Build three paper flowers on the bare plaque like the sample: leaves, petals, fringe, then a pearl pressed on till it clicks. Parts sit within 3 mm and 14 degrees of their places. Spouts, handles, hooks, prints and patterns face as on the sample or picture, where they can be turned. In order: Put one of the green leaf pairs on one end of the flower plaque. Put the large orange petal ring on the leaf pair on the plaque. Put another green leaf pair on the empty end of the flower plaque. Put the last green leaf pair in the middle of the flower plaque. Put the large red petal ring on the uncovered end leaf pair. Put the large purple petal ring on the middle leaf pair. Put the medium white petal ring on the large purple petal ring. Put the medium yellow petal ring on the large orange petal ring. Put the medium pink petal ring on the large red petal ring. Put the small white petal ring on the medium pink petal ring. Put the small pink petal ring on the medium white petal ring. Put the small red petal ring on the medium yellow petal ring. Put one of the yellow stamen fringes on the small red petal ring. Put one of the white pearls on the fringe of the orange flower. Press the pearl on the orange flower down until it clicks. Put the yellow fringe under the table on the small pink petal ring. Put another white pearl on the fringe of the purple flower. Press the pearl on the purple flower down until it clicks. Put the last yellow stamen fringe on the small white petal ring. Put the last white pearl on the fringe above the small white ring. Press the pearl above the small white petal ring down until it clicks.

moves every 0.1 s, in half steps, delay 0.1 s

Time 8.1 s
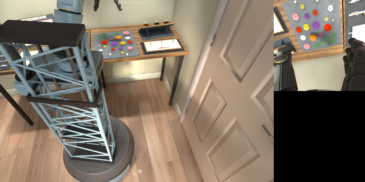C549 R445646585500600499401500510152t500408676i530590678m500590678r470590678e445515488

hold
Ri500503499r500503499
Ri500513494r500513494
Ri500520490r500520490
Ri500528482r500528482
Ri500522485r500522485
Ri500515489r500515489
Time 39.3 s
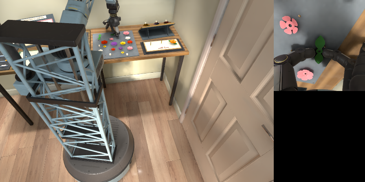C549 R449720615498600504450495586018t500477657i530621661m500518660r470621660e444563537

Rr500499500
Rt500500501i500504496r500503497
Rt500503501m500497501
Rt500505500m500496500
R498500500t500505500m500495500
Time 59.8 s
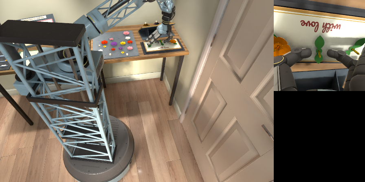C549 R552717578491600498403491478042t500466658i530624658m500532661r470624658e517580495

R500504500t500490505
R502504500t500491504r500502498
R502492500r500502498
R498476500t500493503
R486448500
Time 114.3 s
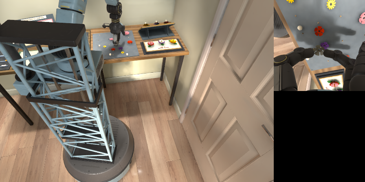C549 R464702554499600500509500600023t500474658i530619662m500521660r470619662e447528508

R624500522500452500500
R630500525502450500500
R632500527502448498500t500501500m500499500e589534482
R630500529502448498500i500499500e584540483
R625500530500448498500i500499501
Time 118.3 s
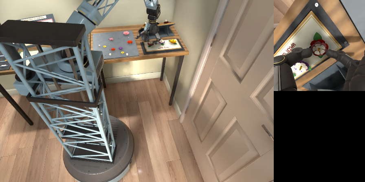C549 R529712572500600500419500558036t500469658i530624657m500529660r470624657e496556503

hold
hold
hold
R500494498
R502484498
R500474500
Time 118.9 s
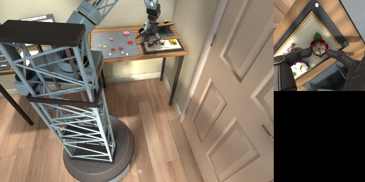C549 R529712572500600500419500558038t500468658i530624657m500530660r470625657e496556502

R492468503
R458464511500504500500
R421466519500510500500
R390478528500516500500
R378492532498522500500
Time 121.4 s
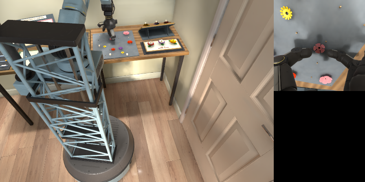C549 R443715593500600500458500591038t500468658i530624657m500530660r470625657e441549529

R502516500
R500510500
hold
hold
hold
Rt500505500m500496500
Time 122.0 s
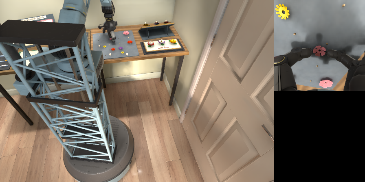C549 R444719593500600500457500590038t500468658i530624657m500530660r470625657e441552531

Rt500506500m500495500
Rm500495500
Rm500495500
Rt500502500
Rt500498500m500499500
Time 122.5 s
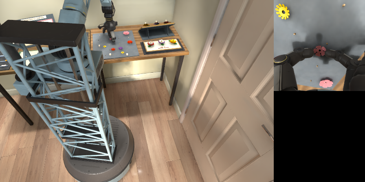C549 R444718593500600500457500590027t500474658i530624657m500524660r470625657e441552531

Ri500498502m500499499r500497503
Rt500500499i500496504m500498499r500496504
Rt500501500i500496504r500495504
Ri500502499m500499500r500502498
Rr500503497
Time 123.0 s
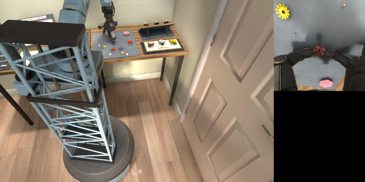C549 R444718593500600500457500590026t500473658i530621660m500523660r470620661e441552531

Ri500501499r500501499
Ri500499501m500499500r500497503
Ri500499501r500496504
Ri500499500r500496503
Rt500501500r500498502
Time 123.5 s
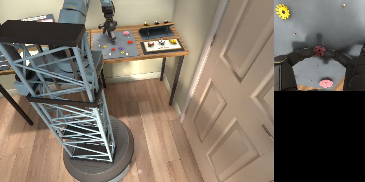C549 R444718593500600500457500590026t500473658i530622660m500523660r470621660e441552531

hold
R500494500i500498502r500499501
R500486500r500501499
R500468498m500499500
R507452495500498498500t500501500r500501499
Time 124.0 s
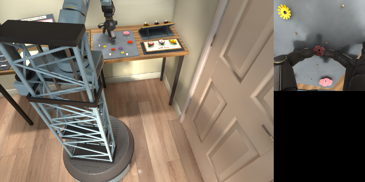C549 R444717593500600500457500590025t500474658i530620661m500522660r470619662e441551530

R535440480500496498500m500499500r500499501
R569436460498494500500
R605452444498488502500r500499501
R626476438500484502500r500501499
R632494440500482500500t500501500
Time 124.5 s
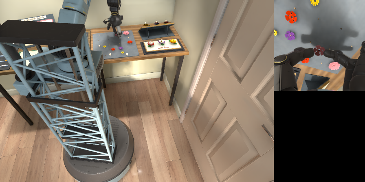C549 R457703585500600500452500588024t500474658i530618663m500521660r470619662e449539519

R631498448498480500500
R628500456498480500500
R629502464500482500500i500501499r500503497
R628500474500482500500
R625500482498482498500i500502498r500504496
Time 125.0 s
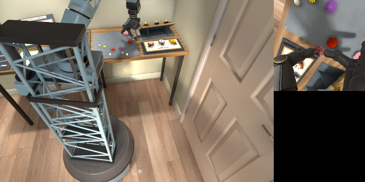C549 R496702571500600500435500576023t500475658i530618662m500521660r470618663e473539507

R622502492500482498500
R621500500500482498500i500502498r500506495
R620500506500482500500
R617500515500482500500
R614500523500484498500i500501499m500501500
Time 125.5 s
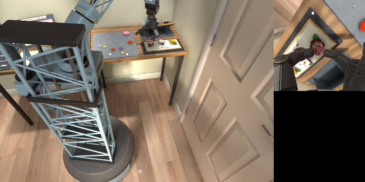C549 R526702570500600500424500565023t500475658i530620660m500521660r470619662e492548499

R607500528500484498500
R591504529500486498500
R571506528502490498500
R546506521502494498500r500502498
R527506513
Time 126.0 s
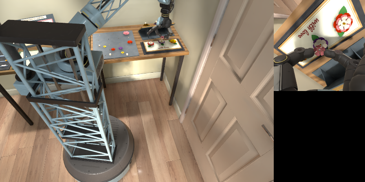C549 R554703578500600500415500553024t500475658i530621659m500522660r470621660e505563499

R511504507m500499500
Ri500500501r500502498
hold
Ri500499501
hold
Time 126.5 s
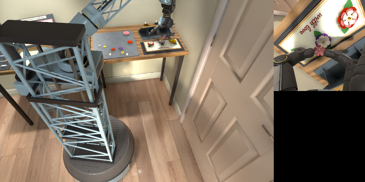C549 R557703579500600500415500553023t500475658i530622660m500521660r470619662e507566500

R492504499500492500500
R484508500500484500500
R482510500500482500500i500501499
R484512500500482500500
R490512501500488500500
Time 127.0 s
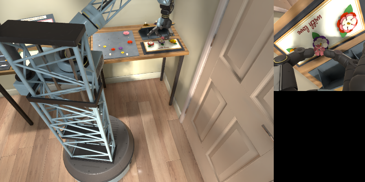C549 R554705579500600500410500543023t500475658i530621660m500521660r470619662e507566499

R496510500
R500510500
R500512498
R498516498
R496518498
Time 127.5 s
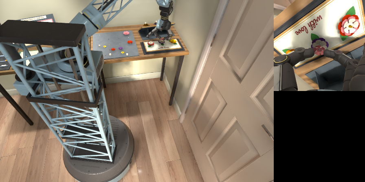C549 R553709579500600500408500540023t500475658i530621660m500521660r470619662e507568500

R496516498
R498510500
R498504500
R498502500
hold
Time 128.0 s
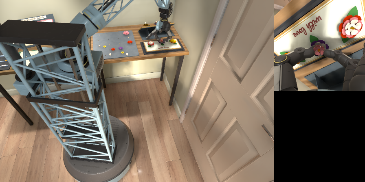C549 R552711578500600500408500540023t500475658i530621660m500521660r470619662e508569500

hold
Rr500505496
Rt500499500i500501499m500501500
R500502500t500497500i500502498m500504500r500505496
Rt500494500i500503498m500508500
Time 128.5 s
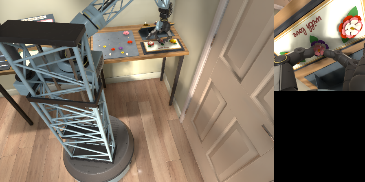C549 R552712578500600500408500540024t500474658i530622659m500522660r470623659e508569501

Rt500494501
Rt500495500m500505500r500501498
hold
Rr500503497
hold
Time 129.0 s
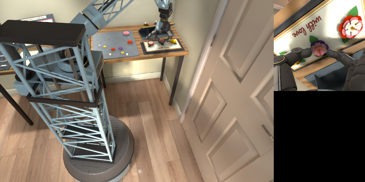C549 R552712578500600500408500540038t500468658i530625657m500529660r470620661e508569501

R500494500
R502486498
R500476498r500505496
R498468500
R470464495500502500500r500503497
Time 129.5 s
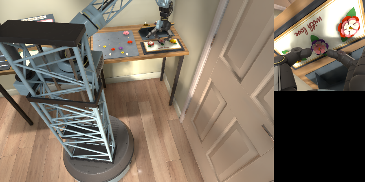C549 R552708578500600500408500540039t500467658i530624657m500529660r470624658e507568500

R431466484500506500500t500501500r500500499
R396474478500512500500r500499500
R378488474500516500500
R372498471498518502500
R371500469498518502500r500500501
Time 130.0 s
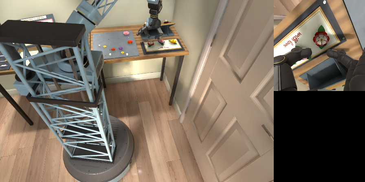C549 R529702573501600501413501549038t500468658i530624657m500529660r470624657e497552499

R371498469500518502500
R370498471500516502500r500500501
R370498471498516502500
R372500471498518502500
R370500471500518502500
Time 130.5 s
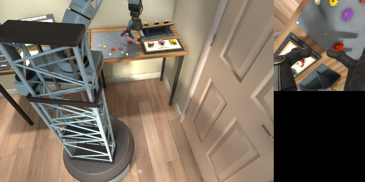C549 R493702565500600500422500563038t500468658i530624657m500529660r470624658e477538502

R370500471500518500500r500501499
R372504473500516500500
R376510474498516502500
R398526476498514502500r500502498
R426542481500510500500
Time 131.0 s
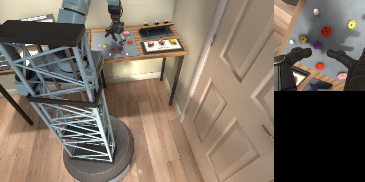C549 R459704557500600500434500575038t500468658i530624657m500529660r470623659e455530507

R457544489
R482534496
R496520498
R500508500500500502500
hold
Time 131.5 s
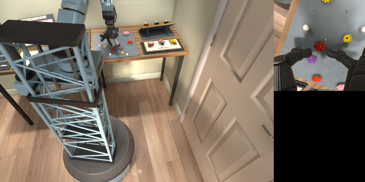C549 R451713555501600500436500577038t500468658i530624657m500529660r470623659e447535515

hold
R498510500500498500500
R498520500
R500524500
R500522498
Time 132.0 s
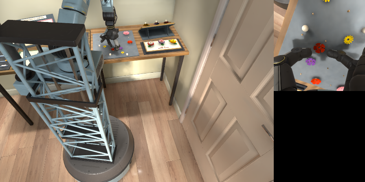C549 R451715555500600500436500576038t500468658i530624657m500529660r470623659e448537516

R500516498
R500508500
hold
R500500500
hold
R500500500500498500500
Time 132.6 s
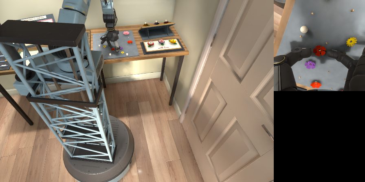C549 R451718555500600500435500576038t500468658i530624657m500529660r470623659e448539519

hold
Rt500502500m500498500r500502498
Rt500505500m500495500
Rt500505500
Rt500504500m500495500
Rt500503500
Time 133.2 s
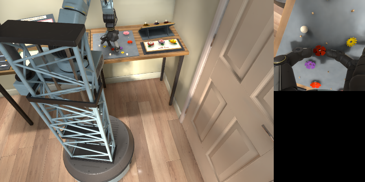C549 R451718555500600500435500576031t500471658i530624657m500526660r470622660e448540519

Rt500503500
Rt500499499r500502498
Ri500498501r500501499
Rt500499499i500497502m500497499r500500499
Ri500497503r500500499
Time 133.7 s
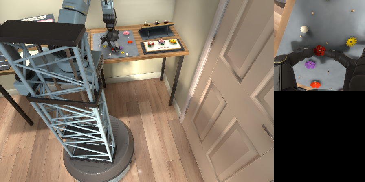C549 R451718555500600500435500576027t500473658i530624658m500523660r470621660e448539519

Rt500501500i500496503r500501499
Ri500503498m500500501r500507494
Ri500501499m500499500r500506495
Ri500500499r500504496
Rt500501500i500498502
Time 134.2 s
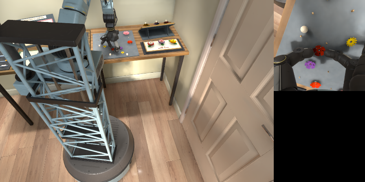C549 R451718555500600500435500576026t500473657i530624658m500522660r470622660e448539519

Rr500499501
Rr500497503
R500494500i500502498
R500482500r500499501
R502464500t500501500
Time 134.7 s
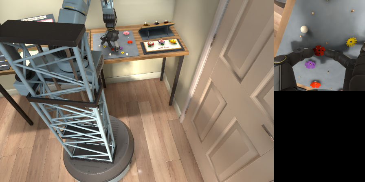C549 R451718555500600500435500576025t500473658i530621661m500522660r470620661e448539519

R512448501
R546438505500496500500t500501500
R583438511500492502500m500499500
R611458517500490502500i500503497
R625484520502486502500t500501500
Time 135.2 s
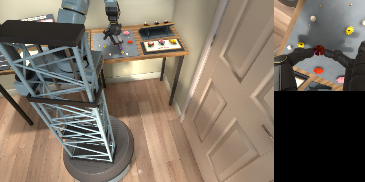C549 R460704556500600500432500574024t500474658i530618663m500521660r470620661e455531507

R630498525502484502500m500499500
R634502523502484500500
R634500523502484500500i500506495r500501499
R632500525502484500500
R634500527502486500500
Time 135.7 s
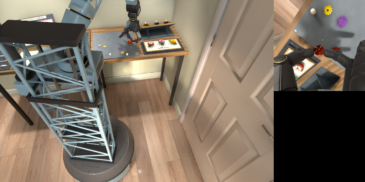C549 R495702563498600501422498563023t500474658i530616665m500521660r470621661e479537499

R634502529502486500500i500505496r500502498e570550486
R631502531502484502500r500503497e568554490
R631500531502484500500e568560490
R633500531502484500500i500502498e565566491
R631500533502484500500r500505496e561574497
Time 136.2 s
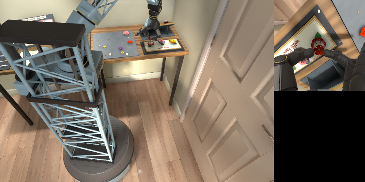C549 R532702571496600502414496551022t500474658i530621660m500520660r470618663e500552495

R629500537502484500500
R625502536502486500500
R609502531502488498500
R588502526502490498500
R560502521
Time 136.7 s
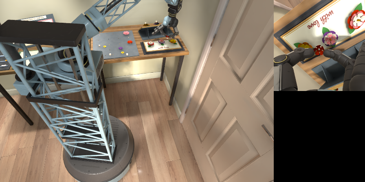C549 R563702579494600501408494539022t500474658i530619662m500520660r470622660e515575496

R537504514500498498500
R515502506
R504500502
hold
hold
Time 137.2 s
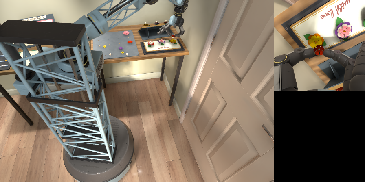C549 R576703583494600502407494535022t500474658i530619662m500520660r470622659e517584498

hold
R503502492500496498500
R508508487500490500500
R508512487502488500500
R505516491502490500500
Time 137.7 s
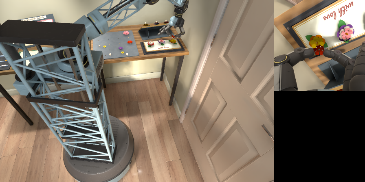C549 R576704581495600502405494532022t500474658i530619662m500520660r470622659e518584497

R503514494500494500500
R500512496
R500512500
R500512500
R500516500
